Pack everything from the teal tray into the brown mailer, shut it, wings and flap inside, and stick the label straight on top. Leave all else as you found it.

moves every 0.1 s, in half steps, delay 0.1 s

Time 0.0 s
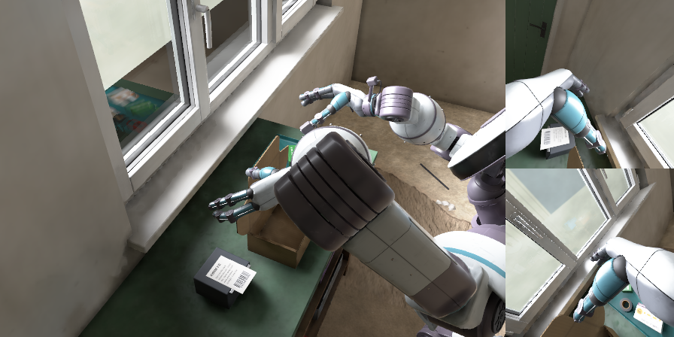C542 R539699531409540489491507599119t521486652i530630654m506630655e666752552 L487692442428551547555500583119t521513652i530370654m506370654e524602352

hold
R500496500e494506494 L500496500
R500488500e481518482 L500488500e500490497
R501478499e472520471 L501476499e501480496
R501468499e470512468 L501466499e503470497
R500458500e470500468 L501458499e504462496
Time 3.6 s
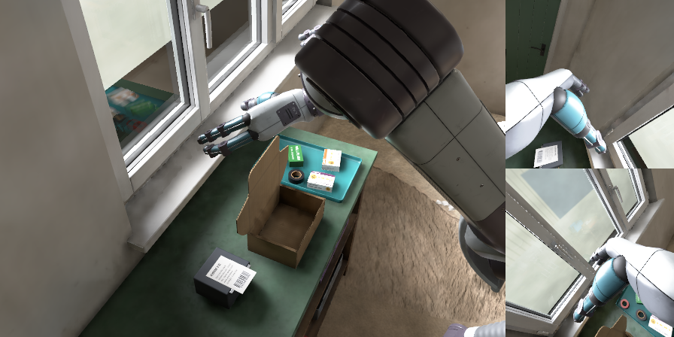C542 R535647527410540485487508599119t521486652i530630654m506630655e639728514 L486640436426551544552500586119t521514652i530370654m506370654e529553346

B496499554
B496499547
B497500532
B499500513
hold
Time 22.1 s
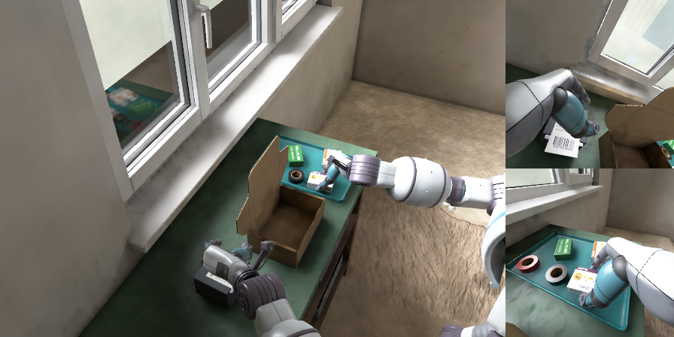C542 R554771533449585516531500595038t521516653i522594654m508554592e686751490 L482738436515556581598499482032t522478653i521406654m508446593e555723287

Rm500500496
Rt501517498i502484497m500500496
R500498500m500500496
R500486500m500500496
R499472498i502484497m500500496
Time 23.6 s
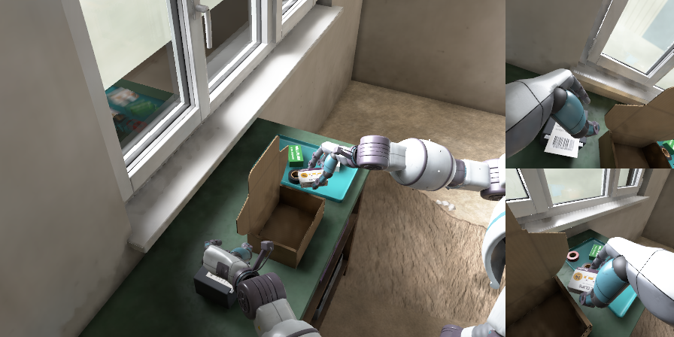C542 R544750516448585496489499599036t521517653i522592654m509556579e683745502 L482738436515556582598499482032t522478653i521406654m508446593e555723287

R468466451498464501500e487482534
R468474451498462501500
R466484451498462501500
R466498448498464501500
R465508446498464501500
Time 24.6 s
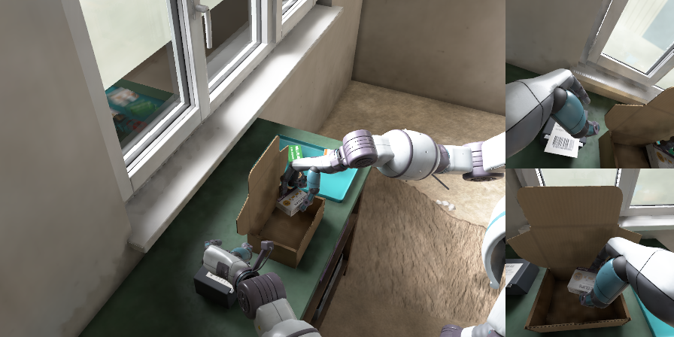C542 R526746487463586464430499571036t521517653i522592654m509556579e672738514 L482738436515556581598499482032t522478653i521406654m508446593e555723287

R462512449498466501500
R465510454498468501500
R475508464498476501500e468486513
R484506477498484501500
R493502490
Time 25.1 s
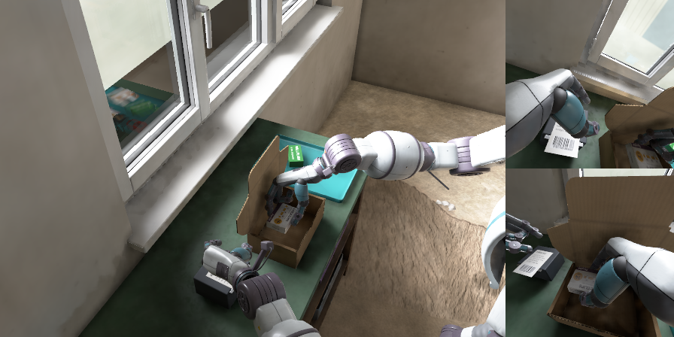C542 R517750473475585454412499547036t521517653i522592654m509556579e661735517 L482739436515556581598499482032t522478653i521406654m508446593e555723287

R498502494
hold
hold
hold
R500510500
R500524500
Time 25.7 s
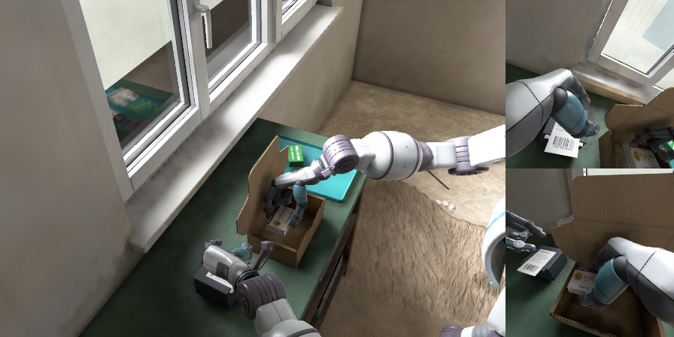C542 R516750472476585453411499545036t521517653i522592654m509556579e660735518 L482738436515556581598499482032t522478653i521406654m508446593e555723287

R502544499
R503560500
R503568498
R503568498
R503558498502500499500
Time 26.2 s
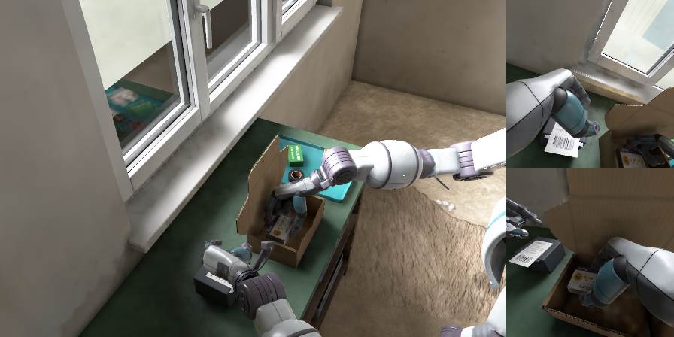C542 R517761472476585453411499545036t521517653i522592654m509556579e663738514 L482738436515556581598499482032t522478653i521406654m508446593e555723287

R503542500
R501526502
R501514502
R500504500
hold
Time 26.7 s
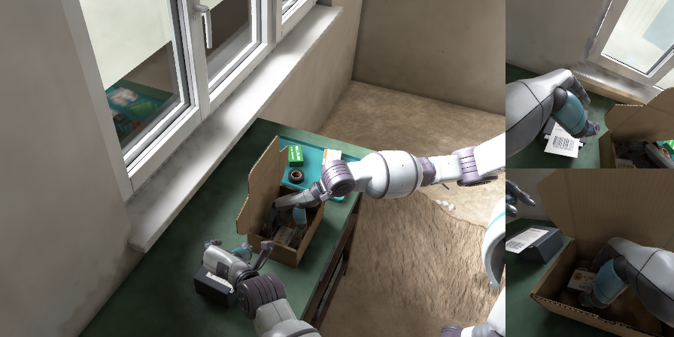C542 R517773472476585454410500545036t521517653i522592654m509556579e665740512 L482738436515556581598499482032t522478653i521406654m508446593e555723287

hold
R500502500t501512499i501488498
R500500500t500504500i500496500 L500500500
R500498500t500499500i500501500
R500496500
Rt500499500
R500496500i500501500
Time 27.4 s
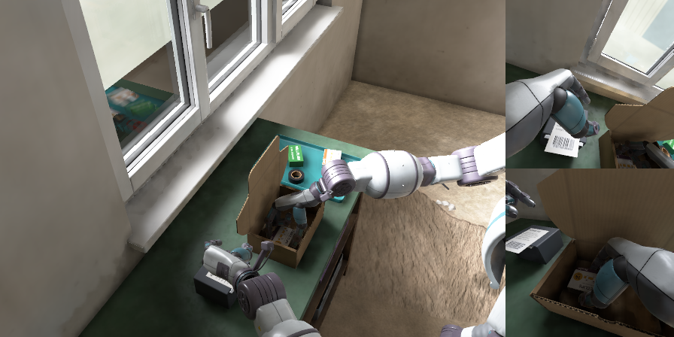C542 R517772472476585454411500545039t521515653i521595655m509556579e665740512 L482739436515556581598499482032t522478653i521406654m508446593e555723287

R500484500t500497500i500502500
R500468500t500494500i500509500m500499504e495490513
R501446502t500492500i500512500m500500507e491482521
R505428507502498499500t500491500i500513500m500500507
R518426522505496497500t500491500i500511500m500500508
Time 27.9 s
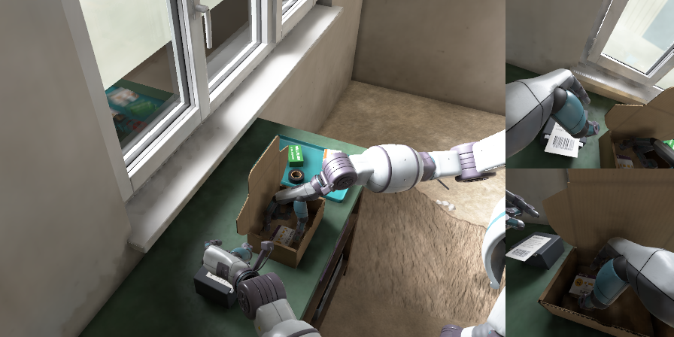C542 R517763472476586454411499545051t521509653i521605655m509555584e664738514 L482738436515556582598499482032t522478653i521406654m508446593e555723287

R533438540509492496500t500494500m500500507
R549452559514488495500t500498500m500499506
R558462572515486494500
R560476582515486494500
R556486587515488494500
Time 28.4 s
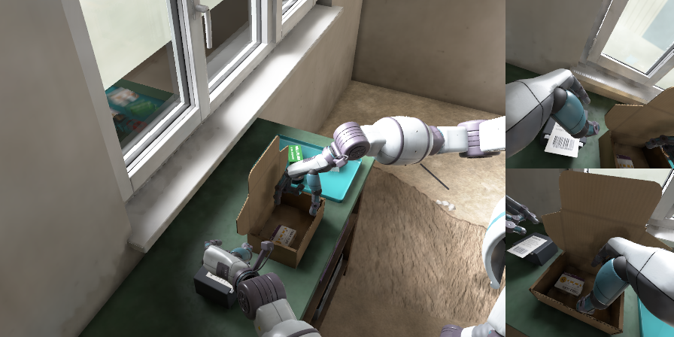C542 R529749486483591463407498537061t521502653i521613655m509554592e670726527 L482738436515556582598499482032t522478653i521406654m508446593e555723287

R550498592511490495500e557434553
R545506595507492495500
R544512598505494497500
R544514598506496498500
R544514598508496497500
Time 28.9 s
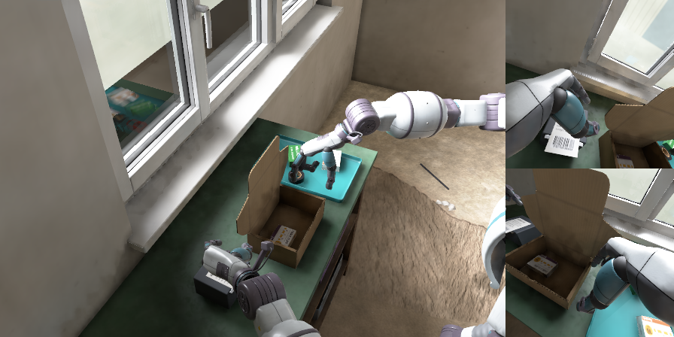C542 R543750512489595470404499529061t521502653i521613655m509554592e686710540 L482738436515556582598499482032t522478653i521406654m508446593e555723287

R543514597508494497500
R543512597506494498500
R543512597506496498500
R543512597506496498500
R543514597506496498500e528454515
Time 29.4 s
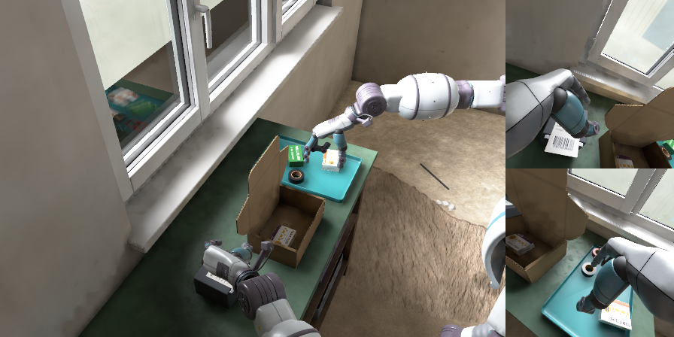C542 R556754538493597476403499525061t521502653i521613655m509554592e698696545 L482738436515556582598499482032t522478653i521406654m508446593e555723287

R543514592505496497500
R538512586505496497500
R529510563506496498500
R518504539
R508502519
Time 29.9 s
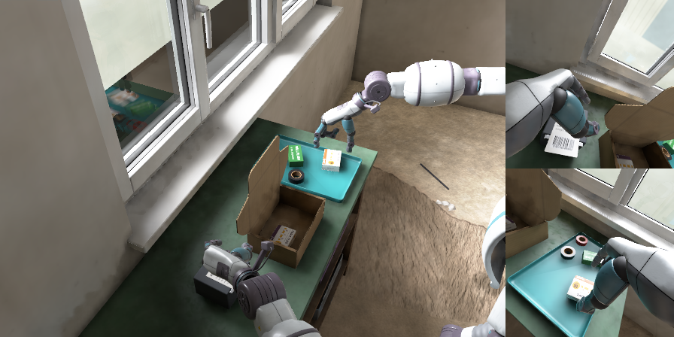C542 R565757559495598480402500521061t521502653i521613655m509554592e704687548 L482738436515556581598499482032t522478653i521406654m508446593e555723287

R503500508
hold
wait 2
R500510500t500502500i500497500
R499522498t500504500i500495500
R498538497
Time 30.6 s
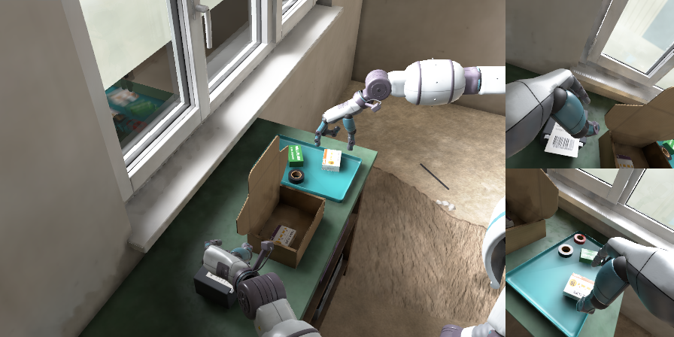C542 R567758561496598481402500521060t521503653i521613655m509554592e705687548 L482738436515556582598499482032t522478653i521406654m508446593e555723287

R497546495t500504500i500495500
R498548494t500504500i500495500
R500542497i500495500
R500532497t500504500i500495500
R500520497t500504500i500495500
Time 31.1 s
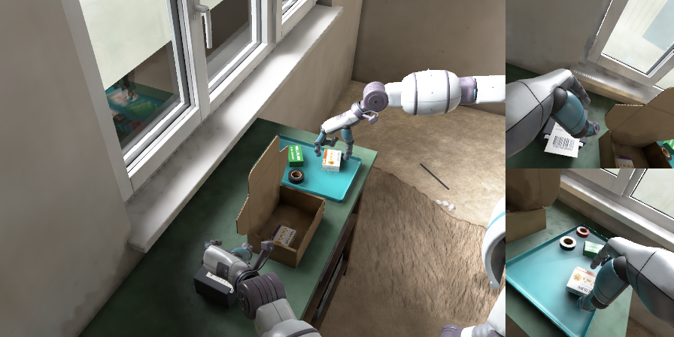C542 R566769561496598480402500521051t521508653i521605655m509554592e703693546 L482738436515556581598499482032t522478653i521406654m508446593e555723287

R500508500502500499500t500504500i500495500
R500502500t500504500i500495500
Rt500504500i500495500
Rt500504500i500495500
Rt500504500i500495500
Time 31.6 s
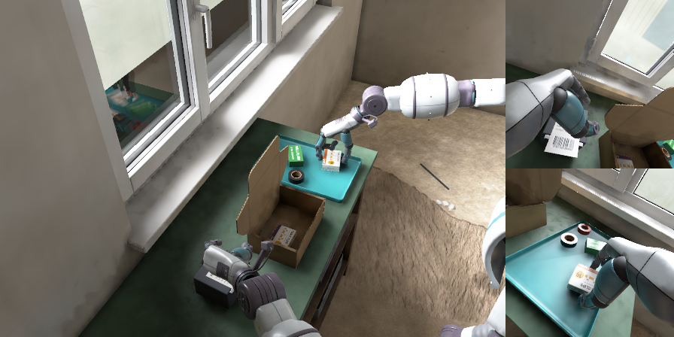C542 R566772560496598481402500521042t521514653i521597655m509554592e702694545 L482738436515556581598499482032t522478653i521406654m508446593e555723287

Rt500504500i500495500
Rt500502500i500497500
Rt500508499i501492499m500500498
Rt501514499i502487498m500499496
Rt501515498i502485497
Rt501517498i502483497m500500496
R500500500m500500496
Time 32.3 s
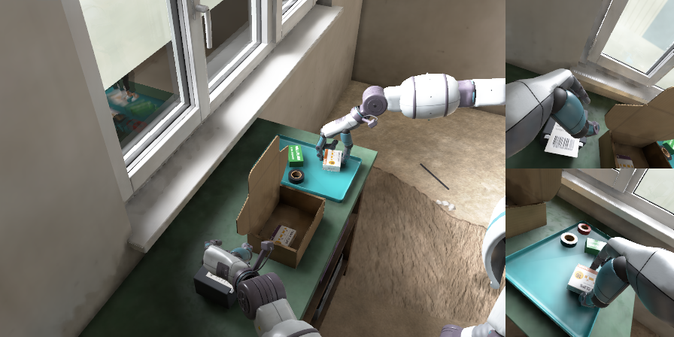C542 R566772560496598481402500521036t521517653i522593655m509553589e702694545 L482738436515556581598499482032t522478653i521406654m508446593e555723287

R500498500m500500496
R500486500m500500496
R498472497
R489458481m500500496
R480452461500502500500
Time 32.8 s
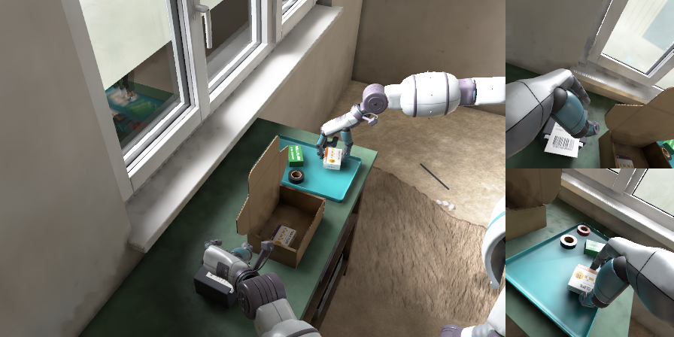C542 R566769560496598481402500521035t521518653i522593654m509554583e703693546 L482738436515556582598499482032t522478653i521406654m508446593e555723287

R468454437500504500500
R460462418500506500500m500501498
R455468407500506500500
R452470404500506500500
R451470405498508501500t502516498m500501499
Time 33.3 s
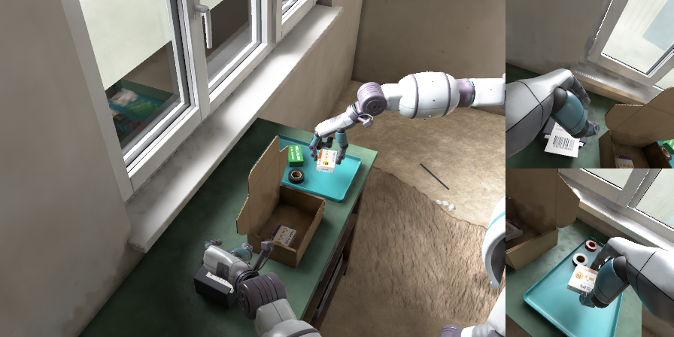C542 R558759545495598481403500524036t521518653i522593654m509554580e699696545 L482738436515556581598499482032t522478653i521406654m508446593e555723287

R451470405498508501500
R452470404500506500500e441544485
R451474402500506500500e433546481
R448482405500510500500e426554471
R445492407500512500500e420558463
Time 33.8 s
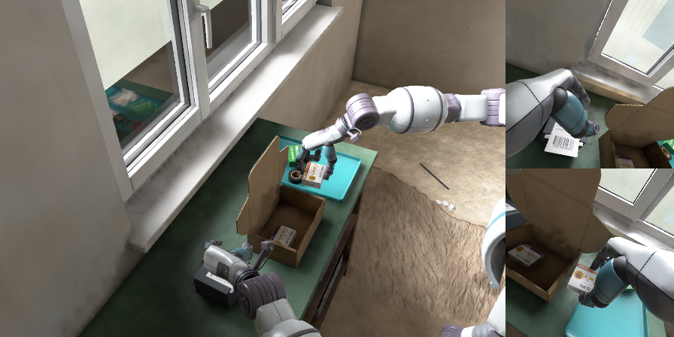C542 R543750516493598481405499532036t522518653i522593654m509555579e684708541 L482739436515556581598499482032t522478653i521406654m508446593e555723287

R444500410500512500500
R449504416502514499500
R462504439500512500500
R476502463500506500500
R489502484
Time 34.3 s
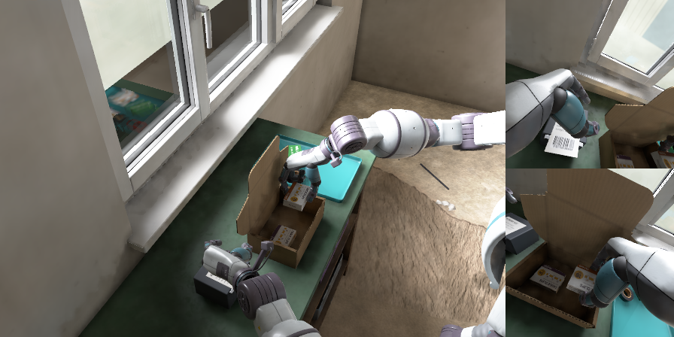C542 R529750494491598482410499543036t522518653i522593654m509555579e664723531 L482739436515556581598499482032t522478653i521406654m508446593e555723287

R494502492
hold
R502500499500502500500
hold
R500500500
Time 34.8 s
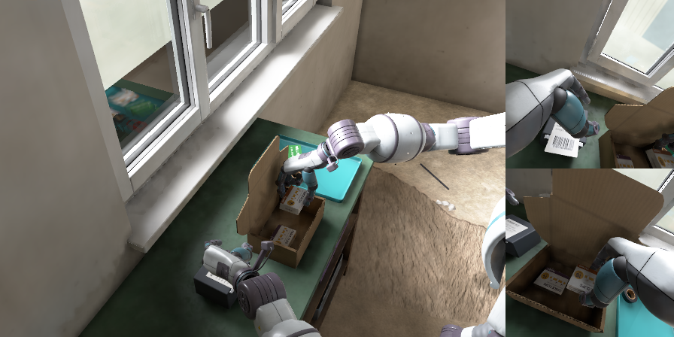C542 R527750492491598482410499544036t522518653i522593654m509555579e662725529 L482738436515556581598499482032t522478653i521406654m508446593e555723287

hold
hold
R500510500
R500524500
R500544500
R498558501
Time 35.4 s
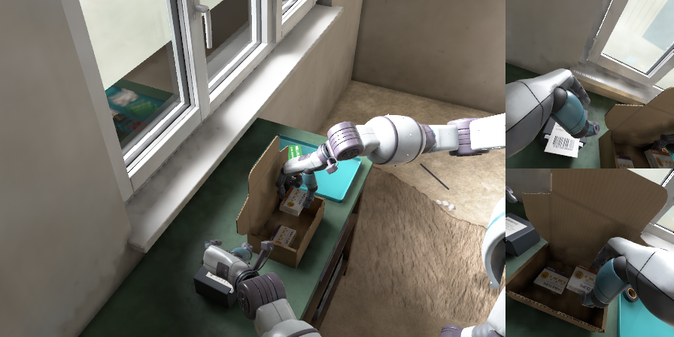C542 R527752492491598482410500544036t522518653i522593654m509555579e662725528 L482738436515556581598499482032t522478653i521406654m508446593e555723287

R500566500e515514487
R500566500e514512488
R500554503
R500542500
R500524500
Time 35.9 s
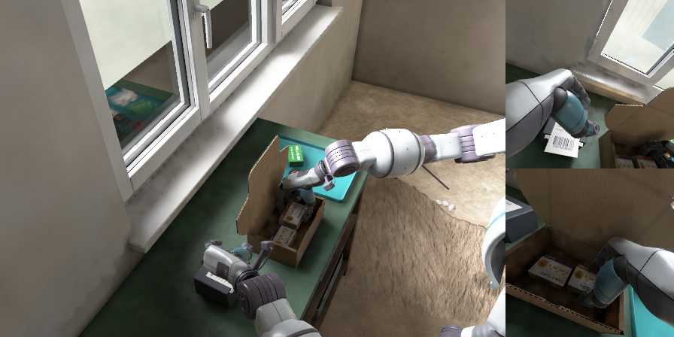C542 R527768492491598482410500544036t522518653i522593654m509555579e665729525 L482738436515556581598499482032t522478653i521406654m508446593e555723287

R500512500
R500504500
hold
hold
hold
Rt500508499i501492499
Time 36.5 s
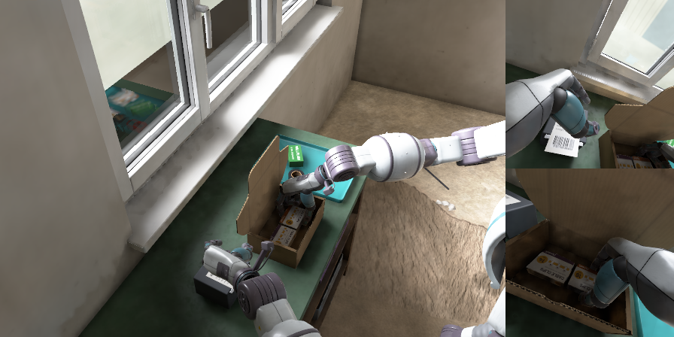C542 R527772492491598482410499544036t522518653i522593654m509555579e666730523 L482738436515556581598499482032t522478653i521406654m508446593e555723287

R500502500t500501500i500500501
R500500500t500499500i500501500
R500498500
Rt500499500i500500499
R500496500i500501500
R500488500t500495500i500505500m500500501
R502474499t500492500i500511500m500499506
R502450499t500490500i500513500m500498509
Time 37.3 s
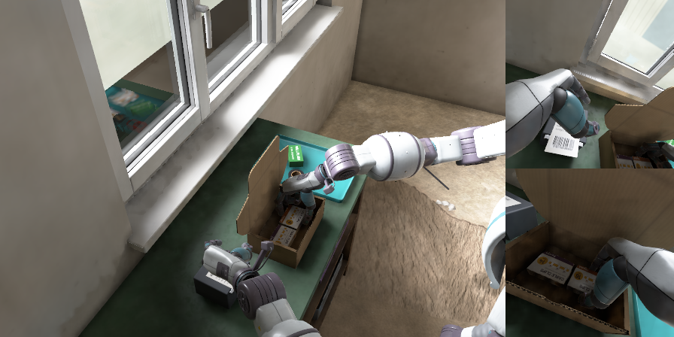C542 R527770492491598482410499544043t522513653i521598655m509555579e666730524 L482738436515556582598499482032t522478653i521406654m508446593e555723287

R503430500t500490500i500512500m500498509
R507424507500502500500t500490500i500511500m500500508e494478523
R516432516498508501500t500491500i500510500e506478523
R527452535496516505500t500495500m500501503e531484517
R539474548494524509500i500503500m500501502e558492510
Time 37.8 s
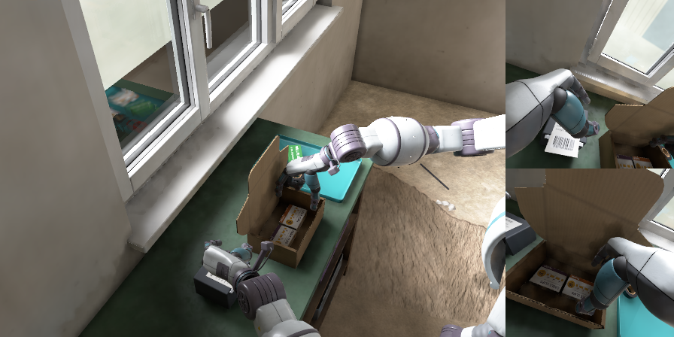C542 R530752495488598482413498548067t521498653i521617655m509554591e665725528 L482738436515556582598499482032t522478653i521406654m508446593e555723287

R549490559491530511500m500500501e575496506
R552496564492532513500e582494501
R550500565492532513500e581492497
R550500565492532513500e577492495
R547502567492534510500e569494491
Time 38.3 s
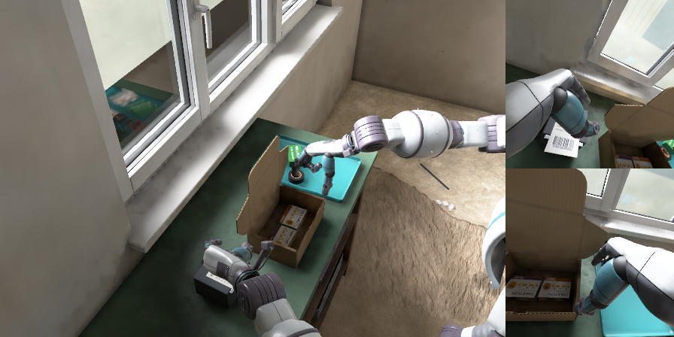C542 R542749511471594480430494571069t521497653i521618655m509554593e685723529 L482738436515556582598500482032t522478653i521406654m508446593e555723287

R537504570492534510500e557498487
R518506578494532512500e536504485
R501516585494532512500e516516481
R485518591492534513500e497524478
R478518594492534513500e481528477
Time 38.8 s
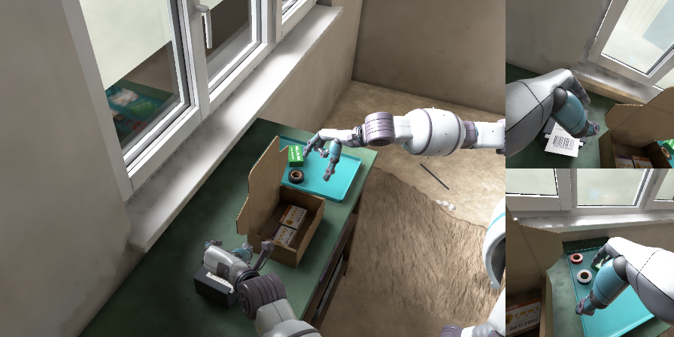C542 R548750529457589483452493588069t521497653i521618655m509554593e698723526 L482738436515556582598499482032t522478653i521406654m508446593e555723287

R474520596494534512500e471532476
R474520596494534512500e466534475
R474518592494532512500e460532474
R477516582495530511500e460528477
R482512561499524508500
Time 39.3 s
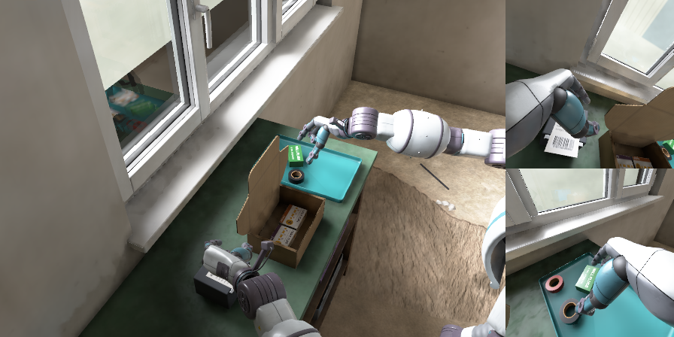C542 R540755558442581493484498599069t521497653i521618655m509554593e691731520 L482738436515556582598500482032t522478653i521406654m508446593e555723287

R488510538499516506500
R493504517
R497502507
hold
R500500500500502500500
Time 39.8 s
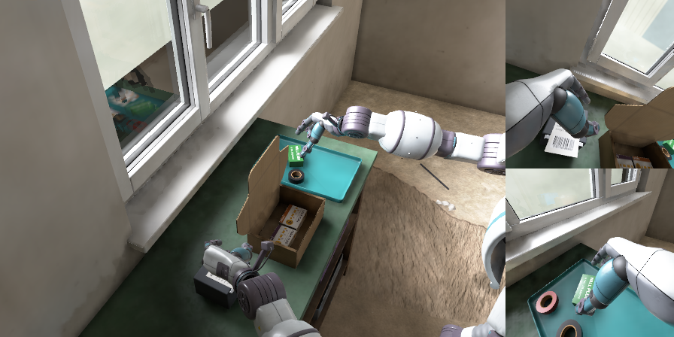C542 R538757566439579497494499600069t521497653i521618655m509554593e685734518 L482738436515556582598499482032t522478653i521406654m508446593e555723287

R499500498
hold
hold
hold
R497510500t500498500i500503500
R494520499
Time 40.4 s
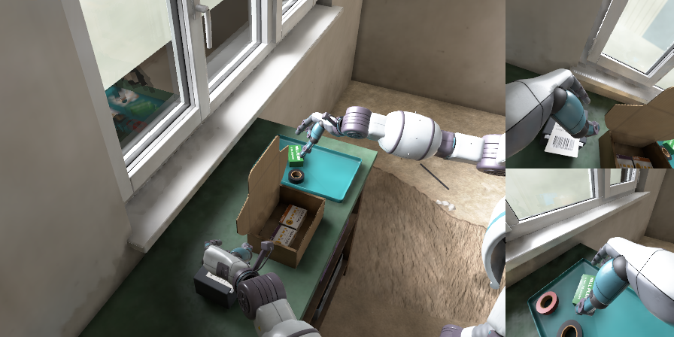C542 R538757566439579498495499600069t521497653i521618655m509554593e685734517 L482738436515556582598499482032t522478653i521406654m508446593e555723287

R490534500500498500500t500498500
R487542499
R490546500e492510489
R490540500e493508490
R493530500e493508490
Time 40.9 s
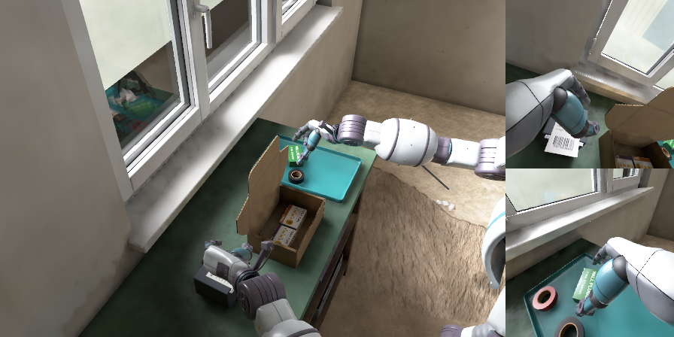C542 R535766566439579497494499600073t521495653i521621655m509554593e683737515 L482739436515556581598499482032t522478653i521406654m508446593e555723287

R494520499e494506492
R499510498
R500502500
hold
hold
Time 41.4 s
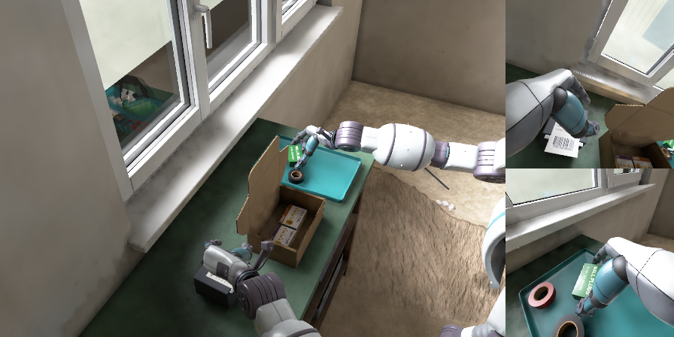C542 R534771566439579497494499600073t521495653i521621655m509554593e682738513 L482738436515556581598499482032t522478653i521406654m508446593e555723287

Rt500502500i500498500
Rt500505500i500495500
Rt500508500i500492500
Rt500510500i500490500
Rt500511500i500489500
Rt500502500i500498500
Rt500507501i501493501m500500497
Rt500513501i501488501m500499496
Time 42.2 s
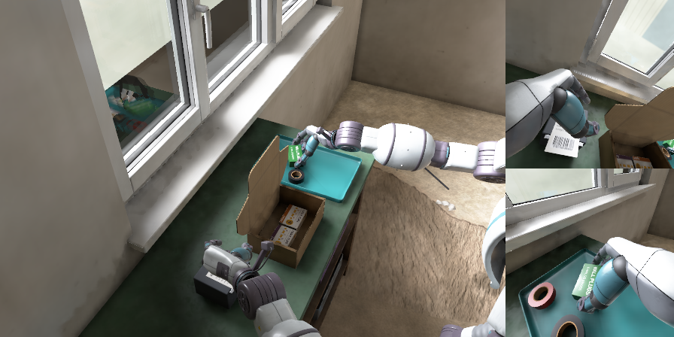C542 R534771566439579497494499600058t522504653i521611654m509554593e682738513 L482738436515556581598499482032t522478653i521406654m508446593e555723287

Rt500515501i501485501
Rt500515500i501485500m500500496
Rm500500496
Rm500500496
Rm500500496
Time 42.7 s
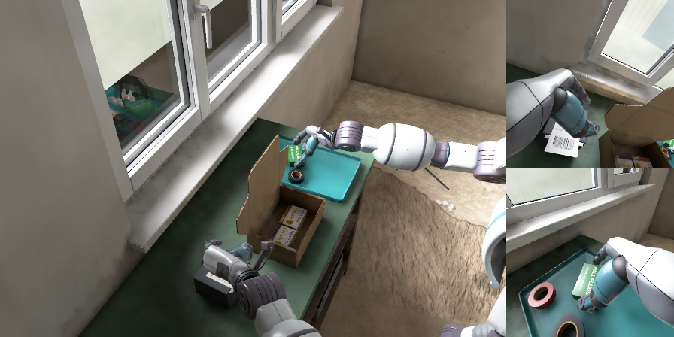C542 R534770566439579497494499600056t521506654i521610655m509554586e682738513 L482738436515556581598499482032t522478653i521406654m508446593e555723287

R500498500
R500488500t501515500m500500496
R499474496
R502458482500498500500m500501497
R504450463500494500500
